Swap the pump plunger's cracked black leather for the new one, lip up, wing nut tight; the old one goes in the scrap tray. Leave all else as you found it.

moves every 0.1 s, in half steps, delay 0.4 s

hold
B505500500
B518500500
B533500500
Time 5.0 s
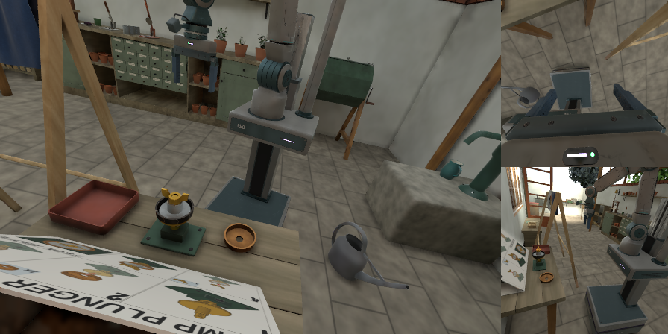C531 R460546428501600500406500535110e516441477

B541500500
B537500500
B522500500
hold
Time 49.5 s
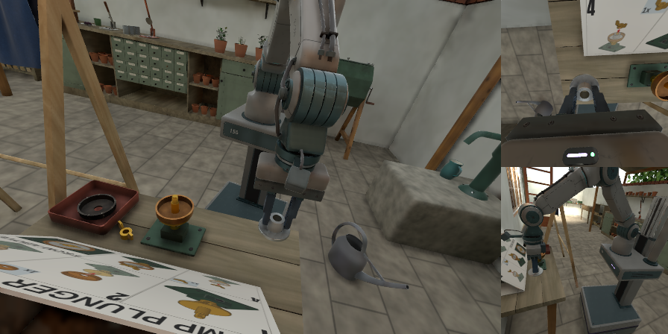C531 R519574326500600500401500511030e517470401

R391500525
R393502524
R407508521
R427516517499500503500
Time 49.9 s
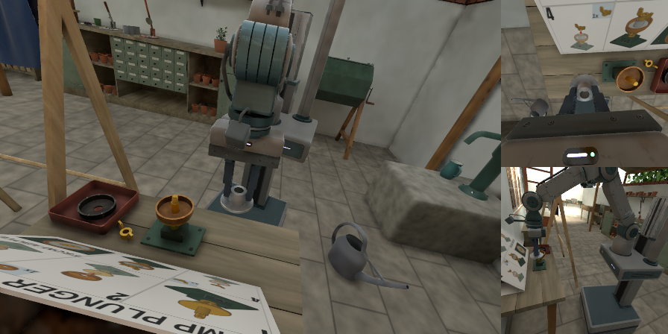C531 R498567331501600500401501511030e508466407

R459520510
R484520504
R498514501
hold
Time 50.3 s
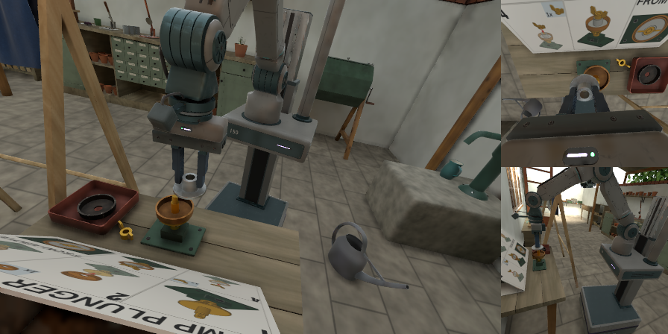C531 R476568336501600500401501511030e498466409

hold
hold
R500510500
R500522500
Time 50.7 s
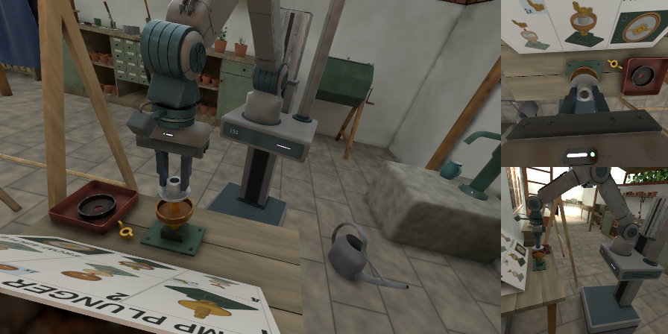C531 R471572337500600500401500511030e495468409

R500530500
R500532500
R501532502
R500532500
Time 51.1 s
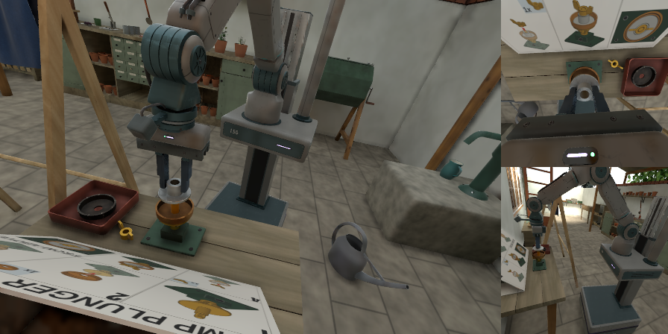C531 R471574337500600500401500511030e495468408

R500528500
R500522500
R500510500
R500502500
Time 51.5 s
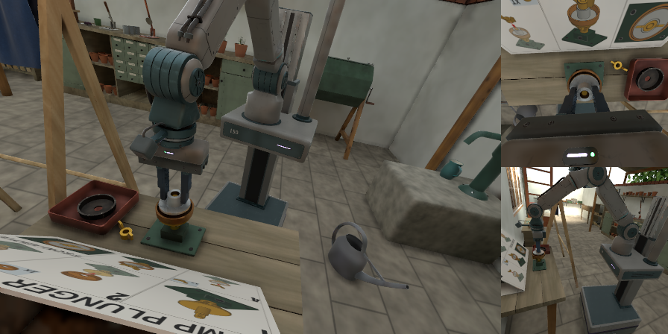C531 R471581337499600500401500511030e494471406

hold
hold
R500504500500500500513
hold
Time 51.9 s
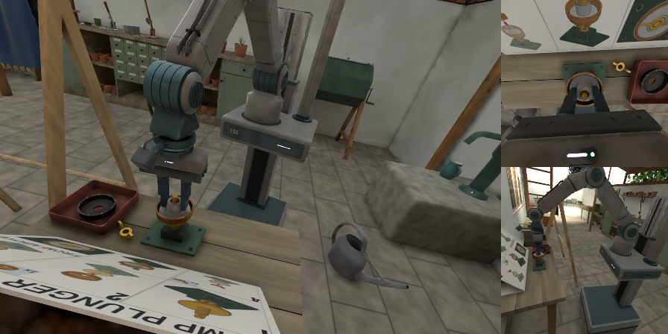C531 R471585337500600500401500511030e494473404

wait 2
R501492502
R500478500
R500464500
R500458500500498500500
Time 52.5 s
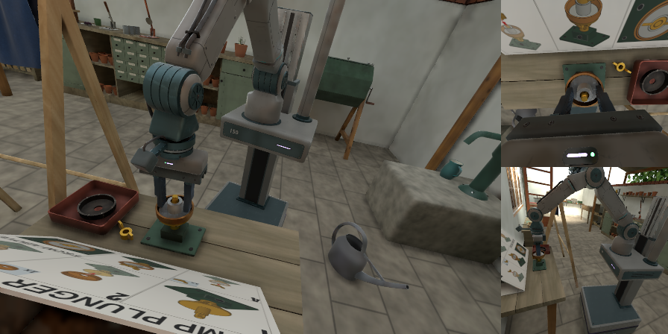C531 R471585337500600500401500511043e493473404

R493458499500490500500
R480458498500476500500
R462470496500468500500
R446488494500464500500
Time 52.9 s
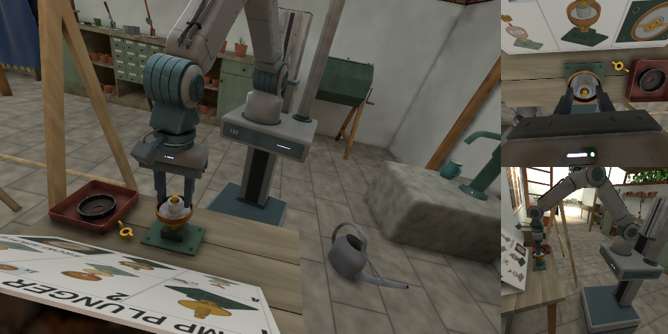C531 R471581337500600500401500511043e494471405

R439504493500462500500
R439512494500462500500
R446520496500464500500
R455526495500464500500
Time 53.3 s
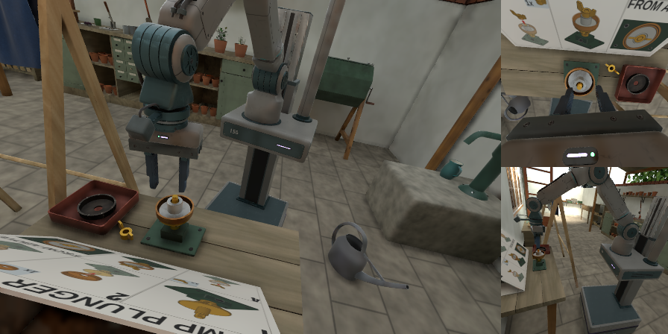C531 R467573337500600500400500496043e492469408

R461534494500462500500
R468540496500462500500
R475548497498464501500
R482556499498464501500
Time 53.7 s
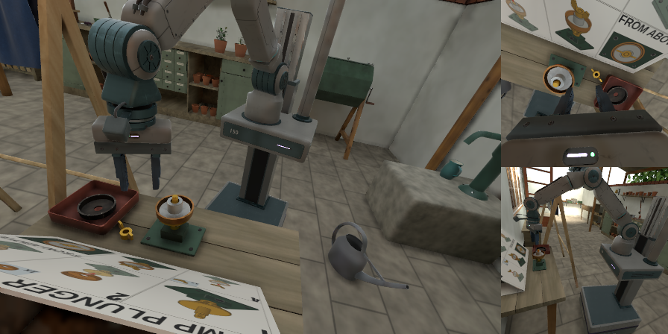C531 R454575336500600500405500468043e483475407

R491560499498464501500
R496562500500466500500
R499554498500472500500
R500538500499480503500
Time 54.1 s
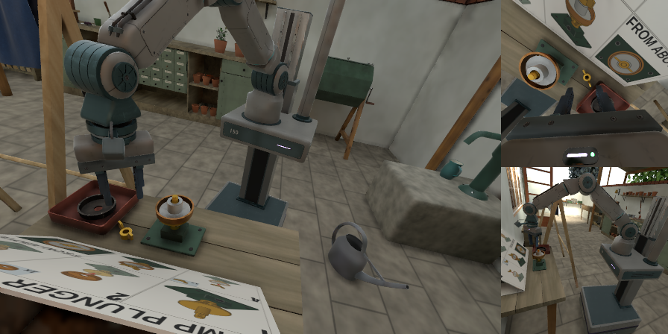C531 R447583335500600500418500443043e476482406

R500520500498488501500
R500506500500496500500
R500502500
hold
